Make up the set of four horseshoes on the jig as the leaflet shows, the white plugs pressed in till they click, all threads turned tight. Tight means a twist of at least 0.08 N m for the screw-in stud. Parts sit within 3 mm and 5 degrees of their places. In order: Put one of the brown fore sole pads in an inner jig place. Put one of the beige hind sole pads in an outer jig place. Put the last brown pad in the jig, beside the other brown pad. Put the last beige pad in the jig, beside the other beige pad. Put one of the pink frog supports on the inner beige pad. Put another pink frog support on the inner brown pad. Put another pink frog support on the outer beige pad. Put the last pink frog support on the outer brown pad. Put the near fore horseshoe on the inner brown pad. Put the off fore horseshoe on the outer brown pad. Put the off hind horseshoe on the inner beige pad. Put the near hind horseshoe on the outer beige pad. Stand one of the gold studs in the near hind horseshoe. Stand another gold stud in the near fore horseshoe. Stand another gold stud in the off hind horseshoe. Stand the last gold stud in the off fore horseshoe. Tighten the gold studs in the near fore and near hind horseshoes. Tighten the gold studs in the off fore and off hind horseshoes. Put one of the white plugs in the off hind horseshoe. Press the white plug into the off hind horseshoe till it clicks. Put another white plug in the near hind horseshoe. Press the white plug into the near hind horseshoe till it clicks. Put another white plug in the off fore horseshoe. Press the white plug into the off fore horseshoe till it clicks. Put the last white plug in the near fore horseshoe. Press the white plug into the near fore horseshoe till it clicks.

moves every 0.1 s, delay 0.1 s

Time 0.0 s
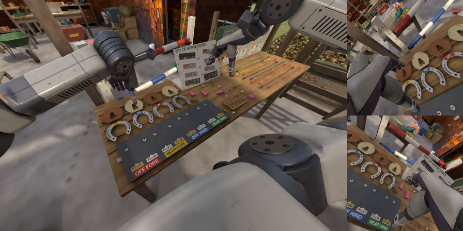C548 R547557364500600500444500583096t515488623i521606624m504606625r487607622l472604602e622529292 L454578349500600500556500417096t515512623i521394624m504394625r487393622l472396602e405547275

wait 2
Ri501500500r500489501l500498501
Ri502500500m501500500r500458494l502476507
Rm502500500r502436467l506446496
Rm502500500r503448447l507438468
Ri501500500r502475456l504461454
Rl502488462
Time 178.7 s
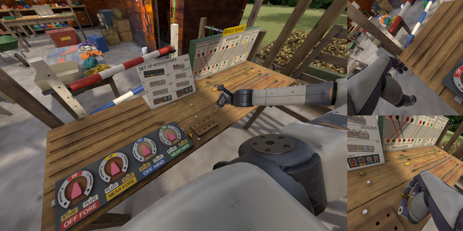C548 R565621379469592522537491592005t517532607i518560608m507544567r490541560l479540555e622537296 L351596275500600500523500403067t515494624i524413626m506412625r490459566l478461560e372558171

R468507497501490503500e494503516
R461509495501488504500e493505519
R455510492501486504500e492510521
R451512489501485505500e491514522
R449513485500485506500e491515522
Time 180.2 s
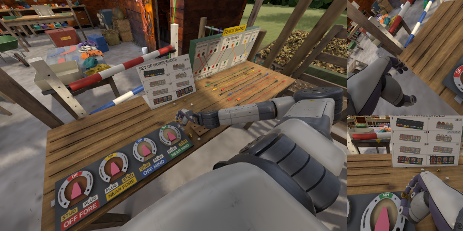C548 R504634352440580494480492598005t517532607i518560608m507544567r490541560l479540555e612563317 L351596275500600500523500403067t515494624i524413626m506412625r490459566l478461560e373558171

R472496468497495511500e501555473
R482495474497498511500e503547468
R494495482497502510500e505536464
R503495489497504508500e507525464
R510496494498506507500e508517465
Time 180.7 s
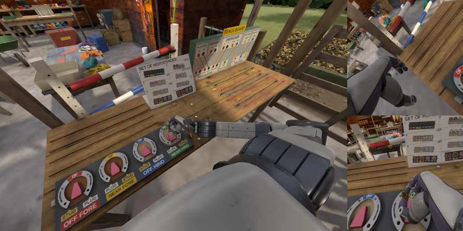C548 R494631339427568489479493597005t517532607i518560608m507544567r490541560l479540555e614589301 L351596275500600500523500403067t515494624i524413626m506412625r490459566l478461560e372558171

R514498498498506507500e509512466
R517499500499506506500e509508467
R518499501499506505500e508505468
R517500501499506504500
R517500501499506504500
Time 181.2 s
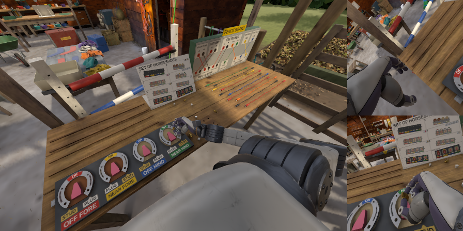C548 R501630339421561494488494599005t517532607i518560608m507544567r490541560l479540555e617592288 L351596275500600500523500403067t515494624i524413626m506412625r490459566l478461560e372558171

R516501502499505503500
R513500501500504503500
R510500501500503502500
R506500501500502501500
hold
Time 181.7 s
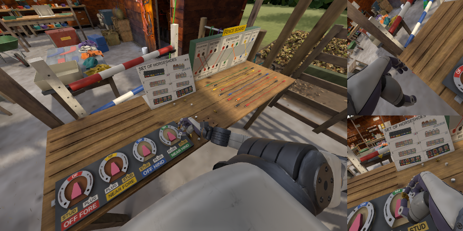C548 R507630340418557500496494600005t517532607i518560608m507544567r490541560l479540555e619593277 L351596275500600500523500403067t515494624i524413626m506412625r490459566l478461560e372558171

R501500500
hold
R500500500
hold
R500501500500499500500
R500502500500497500500
R499506501500493500500
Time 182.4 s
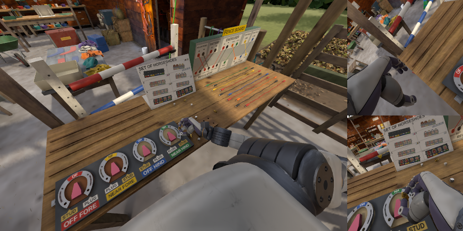C548 R507630340418557499495494600005t517532607i518560608m507544567r490541560l479540555e620592277 L351596275500600500523500403067t515494624i524413626m506412625r490459566l478461560e372558171

R498515501500488500500
R499524501500485500500
R499528501500485500500
R500526501500488500500
R500520501500493500500
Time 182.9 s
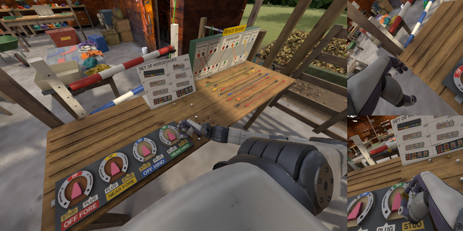C548 R507639340420557483475494597005t517532607i518560608m507544567r490541560l479540555e620586290 L351596275500600500523500403067t515494624i524413626m506412625r490459566l478461560e372558171

R500513500500497500500
hold
R500502499
hold
hold
hold
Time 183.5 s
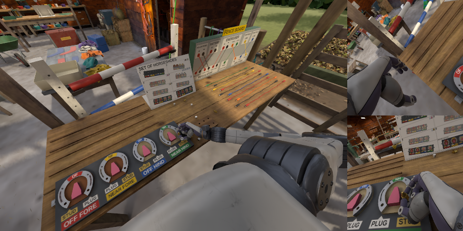C548 R507644340421557479471494595005t517532607i518560608m507544567r490541560l479540555e619587292 L351596275500600500523500403067t515494624i524413626m506412625r490459566l478461560e372558171

R499500500
R498501499
R498502500
R499503500
R500504500
R500504500
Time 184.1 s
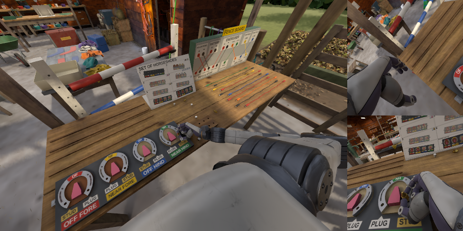C548 R506645339421557479471494595005t517532607i518560608m507544567r490541560l479540555e619587292 L351596275500600500523500403067t515494624i524413626m506412625r490459566l478461560e372558171

R500503500t501502499
R500501500
hold
Rt500502499
hold
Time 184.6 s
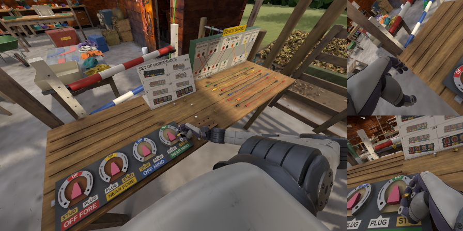C548 R506646339420557479471494596003t518533606i518559608m507544567r490541560l479540555e618588291 L351596275500600500523500403067t515494624i524413626m506412625r490459566l478461560e372558171

R500498500
R500497500
R500496500
R500496500
hold
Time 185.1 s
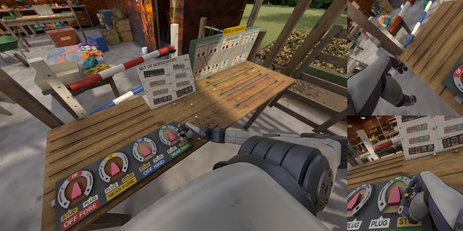C548 R506645339420557479471494596003t518533606i518559608m507544567r490541560l479540555e619588292 L351596275500600500523500403067t515494624i524413626m506412625r490459566l478461560e372558171

hold
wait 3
R500497500501499497500
R500495500502497494500
R499493500504496489500
R499493500506495484500
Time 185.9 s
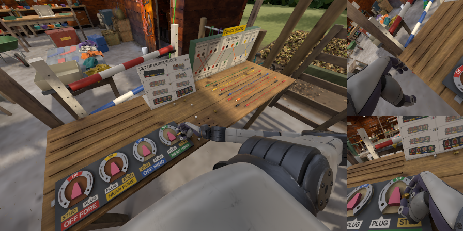C548 R506643339424561479468494595003t518533606i518559608m507544567r490541560l479540555e619582296 L351596275500600500523500403067t515494624i524413626m506412625r490459566l478461560e372558171

R498492500508493479500
R498494500509492476500
R499496501511492474500
R501498501512492474500
R501500499511492476500
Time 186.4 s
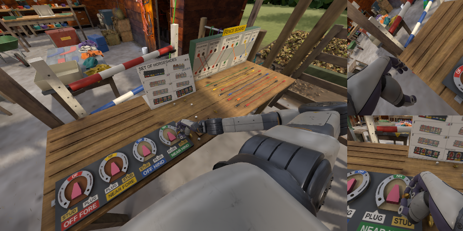C548 R507642340454587483456494589003t518533606i518559608m507544567r490541560l479540555e615569312 L351596275500600500523500403067t515494624i524413626m506412625r490459566l478461560e372558171

R500503498510493478500
R499505498509494481500
R499505498507495485500
R499505499505497490500
R499504500503498494500
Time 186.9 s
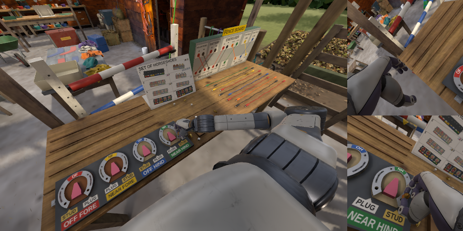C548 R508643339484598493446497584003t518533606i518559608m507544567r490541560l479540555e611580313 L351596275500600500523500403067t515494624i524413626m506412625r490459566l478461560e372558171

R500503500
R500501501501500499500
hold
R500500500
hold
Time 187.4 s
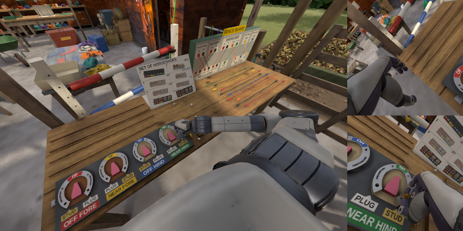C548 R508645340489599496444497583003t518533606i518559608m507544567r490541560l479540555e609583313 L351596275500600500523500403067t515494624i524413626m506412625r490459566l478461560e372558171

hold
R500502500
R500504500
R500505500
R500504500
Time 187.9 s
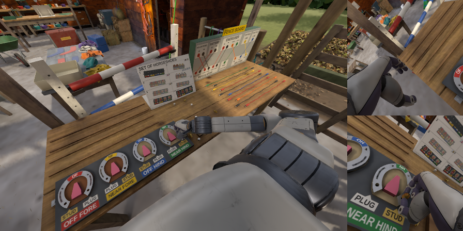C548 R508645340489599496444497583003t518533606i518559608m507544567r490541560l479540555e609584313 L351596275500600500523500403067t515494624i524413626m506412625r490459566l478461560e372558171

R500504500
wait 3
Rt499500500i500498499
Rt500499500i500499500
Rt500498500i500502500
Rt500496501i499504500
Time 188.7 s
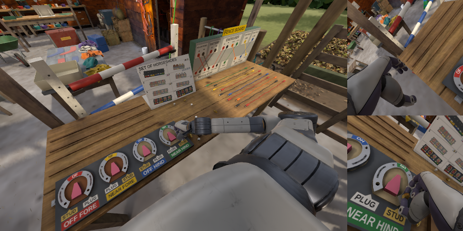C548 R508647340489599496444497583004t517532606i518559608m507544567r490541560l479540555e609585312 L351596275500600500523500403067t515494624i524413626m506412625r490459566l478461560e372558171

Rt500494501i499508500m500500502r500500501l500500501
Rt500496500m500499504r500499503l500499502
Ri500504500m500499505r500499504l500499504
R500500500m500500504r500499503
R500496500r500500502
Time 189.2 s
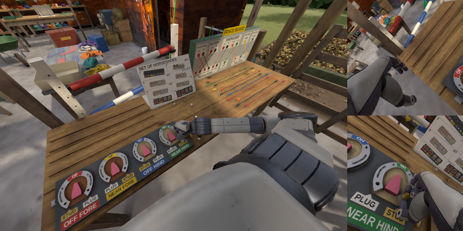C548 R508647340489599496444497583013t518527606i517567608m507543572r490540564l479539558e609585312 L351596275500600500523500403067t515494624i524413626m506412625r490459566l478461560e372558171

R501488500i500499500m500500502r500500502l500500501
R501480502501502498500t500499500i499500500
R501476505503506495500
R500476512506512490500i500501500
R500477521508518484500
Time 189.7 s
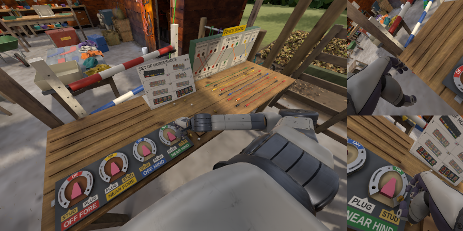C548 R509639341493600499449498586014t518526606i517567608m507543574r490540566l478539559e609583314 L351596275500600500523500403067t515494624i524413626m506412625r490459566l478461560e372558171

R501480532509521480500
R501483541508523478500
R501487548506524477500
R500491551504524476500e437516531
R497495544503520479500e448490538
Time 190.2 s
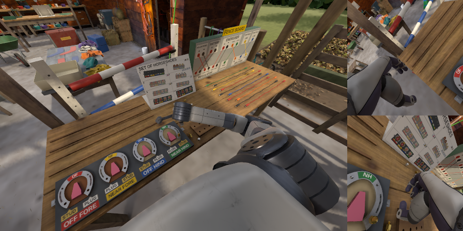C548 R511631359527596507481498598014t518526606i517568608m507543574r490540566l478539559e587602322 L351596275500600500523500403067t515494624i524413626m506412625r490459566l478461560e372558171

R497498531502514484500e469460543
R501500522501511488500e482447540
R504501518500510490500e485450531
R503502516499509491500e480459524
R500503515499510491500e475462521
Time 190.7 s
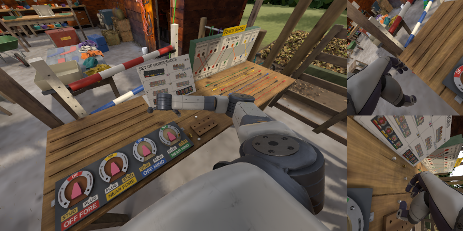C548 R512630372551586500503498600014t518526606i517568608m507543574r490540566l478539559e570587340 L351596275500600500523500403067t515494624i524413626m506412625r490459566l478461560e372558171

R499505515499511489500e469465519
R500504513499510490500e471473514
R500504509499507492500e479485508
R501503504499504496500e487493504
hold
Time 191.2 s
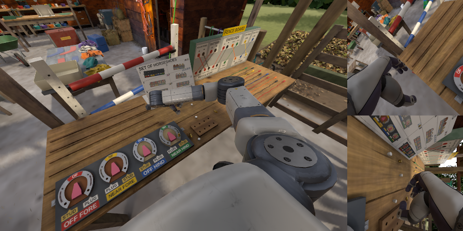C548 R512632378562578490518498598014t518526606i517568608m507543574r490540566l478539559e558573348 L351596275500600500523500403067t515494624i524413626m506412625r490459566l478461560e373558171

hold
R500501500
hold
R500500500
R500495500e500496500 L500495500e500494500
R500487500e500488500 L500487500e500487500
R500479500e500481500 L500478500e500480500
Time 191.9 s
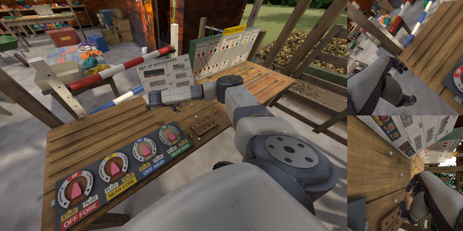C548 R512632378563577489519498598014t518526606i517568608m507543574r490540566l478539559e557572348 L351596275500600500523500403067t515494624i524413626m506412625r490459566l478461560e372558171

R500473500e501476500 L500473499e500478501
R500473500e500475500 L500473500e500476500
R500473500e500475500 L500474500e500475500
R500476500e500476500 L500476500e500476500
R500477500e500477500 L500476500e500477500
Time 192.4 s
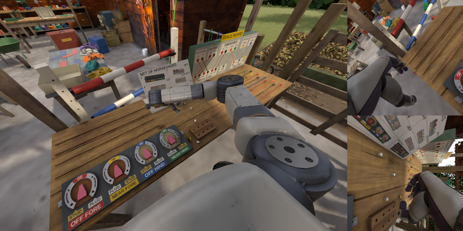C548 R512630378563577489519498598014t518526606i517568608m507543574r490540566l478539559e557572348 L351594275500600500523500403067t515494624i524413626m506412625r490459566l478461560e372558172

R500478500e500477500 L500478500e500477500
R500478500e499477500 L500478500e500477500
R500480500e499478500 L500480500e500476500
R500486500e499482500 L500486500e500480499
hold
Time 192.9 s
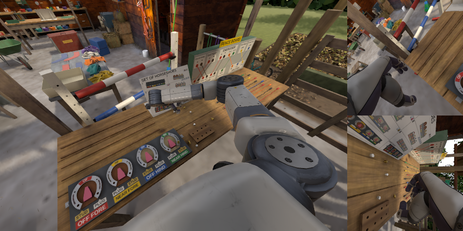C548 R512631378563577489519498598014t518526606i517568608m507543574r490540566l478539559e557572348 L351594275500600500523500403067t515494624i524413626m506412625r490459566l478461560e372558172

hold
hold
hold
hold
R505498501500503500500e499494501
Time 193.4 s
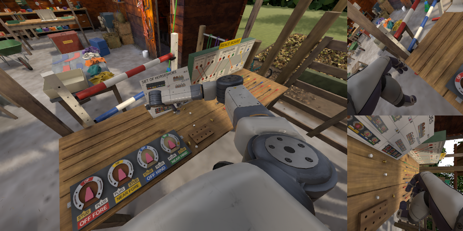C548 R512632378563577489519498598014t518526606i517568608m507543574r490540566l478539559e557572348 L351595275500600500523500403067t515494624i524413626m506412625r490459566l478461560e372557171

R512498503500507499500e502491501
R524504507500511498500e506487501
R535512510500512498500e510485501
R547519512499513498500e517489499
R554523514499513498500e523496496
